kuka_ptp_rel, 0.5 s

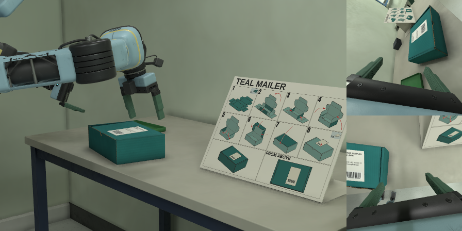R joints 132 43 -94 103 86 -85 38, 567 -208 945, 25 0 -97, 36 -93 9, 110. L joints 146 75 -131 132 -1 -11 10, 513 202 955, 68 -67 -30, -35 6 -93, 110. Torso joints 349. Base. Camera -46 -1662 1235, 43 89 -18, 90 -44 -1

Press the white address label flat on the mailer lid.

END
